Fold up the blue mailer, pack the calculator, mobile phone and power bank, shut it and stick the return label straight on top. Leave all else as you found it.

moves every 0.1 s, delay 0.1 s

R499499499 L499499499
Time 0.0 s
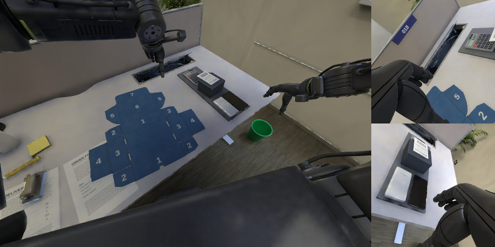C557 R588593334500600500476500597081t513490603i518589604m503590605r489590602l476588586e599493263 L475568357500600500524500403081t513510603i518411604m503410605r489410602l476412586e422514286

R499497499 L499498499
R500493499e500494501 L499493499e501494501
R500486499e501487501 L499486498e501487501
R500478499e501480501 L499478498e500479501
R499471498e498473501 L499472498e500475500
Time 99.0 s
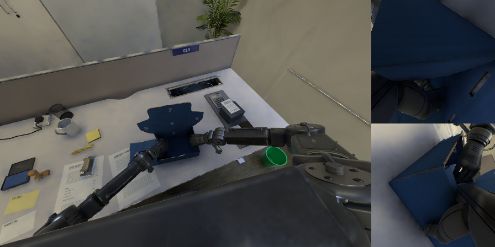C557 R513674329491589544402500480005t510532603i518549604m504550603r490550602l477551592e595592293 L463675326474571566407500463000t512470604i520457606m503458604r490461601l477460591e411617233

R500510500 Li498506498m501500500
R500512500 Li496503499
R501513500t504513496m499499501r500499500 Lm500501500
R501515500 Li498506498
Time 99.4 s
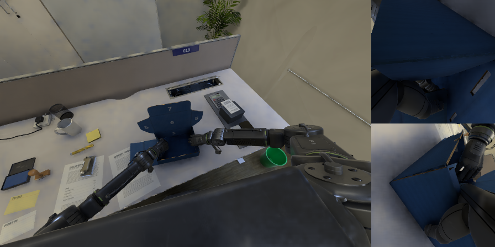C557 R513675330491589544402500480005t509531603i518548604m504549603r490549601l477551592e595592294 L463675326474570566407500463000t511470604i518456606m504458604r490461601l477460591e412618234

Li499508497
hold
Rr500499500
hold
hold
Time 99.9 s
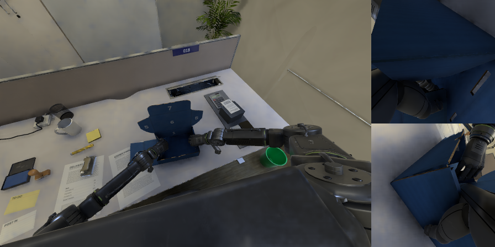C557 R513676330491590543402500480006t509530604i518548604m503549604r489549602l477551592e594592294 L463674326474570566407500463000t511469604i519456606m503458604r490461601l477460591e411617234

R502502500t502507498i500498500 L500499500t499493498i499504499
R502494500t500501500i500500501r500501500 L500497500t501500500i500501500
R501492501t500499500i500501500m500501500l500501500 Lt500501500i500499500m500499500r500499500l500499500
R501490500501500501500t500498500i500501499m500502500r500502500l500502500 L501495499t499502500i500497500m500498500r500498500l500498500
R500474498497504501500t500498500i500502499m500503500r500503500l500503500 L501484495t499502500i500497500m500497500r500497500l500497500
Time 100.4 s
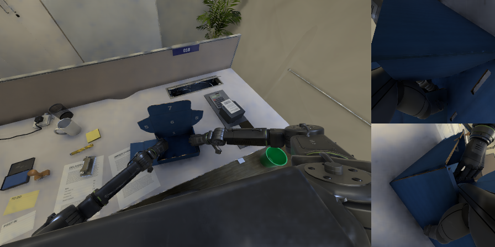C557 R513674329491589544402500480009t509528604i518549605m503550604r489550602l477551592e596591292 L463674325474571566407500464002t512472605i519456606m503458604r490461601l477459591e411617232

R499456496493509500500t500498500i500503500m500503500r500503500l500504500 L501471492t499502499i501493501m500496500r500496500l500496500
R494443495489513500500t501490500i500510501m500509501r500508500l500509500 L500460490499500498500t500507499i500489499m500490501r500487501l499488500
R488442493487514500500t503483500i500515501m500513501r500511500l500512501 L500455490496500495500t501514499i500483500m500488501r500482501l499483501
R471458491487514501500t503482500i500518501m500514501r500516500l499516500 L497454490492500491500t501517500i499480498m500484501r500480501l500480501
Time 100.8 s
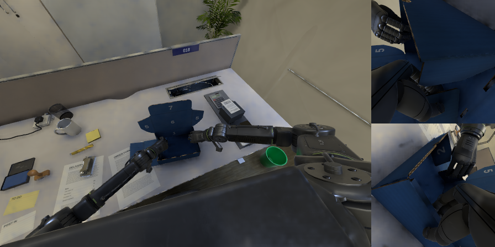C557 R513660328495593537401499490021t510522604i518555605m503556605r489556602l477558592e600587291 L463664323475571566407501464013t511476604i518450607m503451604r490452602l476451592e405614232

R455478489487514501500t502488500m500512500r500513500l500512500 L492455489488500487500t501516500i499483499m500483501r500481500l501483501
R448502489487514500500t501495500 L481462488486500484500t500508500i500488499m500486500r500487500l500487500
R451520490487515500500r500504500 L471470487485500482500t500503500m500491500r500492500l500492499
R466539493487515500500 L462480487484500482500i500498500
